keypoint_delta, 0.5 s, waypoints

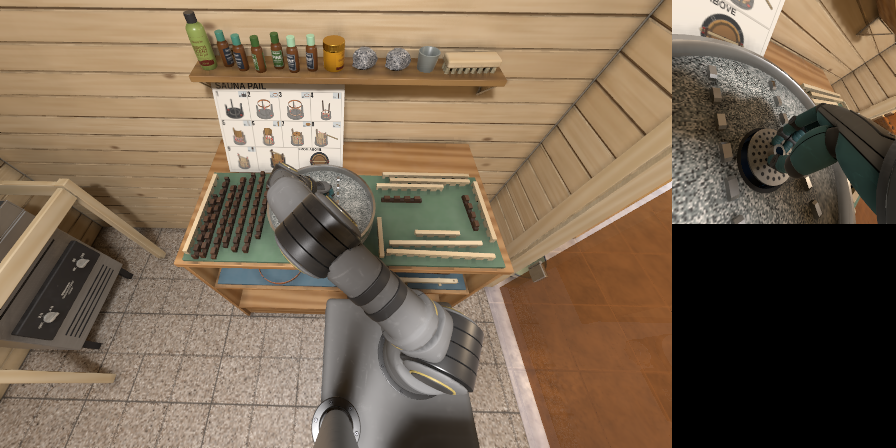R -45 645 477, 0 100 0, 81 0 59, 10, tips 12 28 104, 20 50 105, 5 51 105. Base. Head 2 58. Camera 719, 0 85 53, 100 0 0

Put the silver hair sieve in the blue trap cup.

R496508500514500505497500493t500510497i499495498m500494497 B500500500
